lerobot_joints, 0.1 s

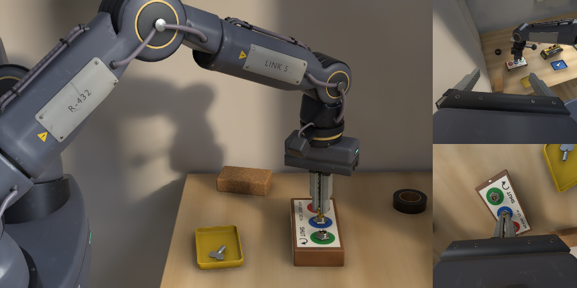R joints -40 70 -27 58 8 64 144, 566 64 67, 1 1 -100, -86 51 -1, 3. L joints 5 -31 1 118 11 48 132, 357 245 388, 72 -31 -62, -47 -88 -11, 110. Torso joints 471. Camera 357 -883 630, 4 91 -42, 100 -6 -5
{"right_j1.pos": -39.6, "right_j2.pos": 69.5, "right_j3.pos": -26.5, "right_j4.pos": 57.7, "right_j5.pos": 7.9, "right_j6.pos": 64.3, "right_j7.pos": 144.0, "right_grip.pos": 3, "left_j1.pos": 5.4, "left_j2.pos": -31.3, "left_j3.pos": 1.4, "left_j4.pos": 118.0, "left_j5.pos": 10.6, "left_j6.pos": 47.9, "left_j7.pos": 132.4, "left_grip.pos": 100, "t1.pos": 471.4}

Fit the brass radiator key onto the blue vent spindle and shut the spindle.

{"right_j1.pos": -40.4, "right_j2.pos": 70.2, "right_j3.pos": -28.2, "right_j4.pos": 57.5, "right_j5.pos": 9.2, "right_j6.pos": 64.8, "right_j7.pos": 150.5, "right_grip.pos": 16, "left_j1.pos": 5.4, "left_j2.pos": -31.3, "left_j3.pos": 1.4, "left_j4.pos": 118.0, "left_j5.pos": 10.6, "left_j6.pos": 47.9, "left_j7.pos": 132.4, "left_grip.pos": 100, "t1.pos": 471.3}
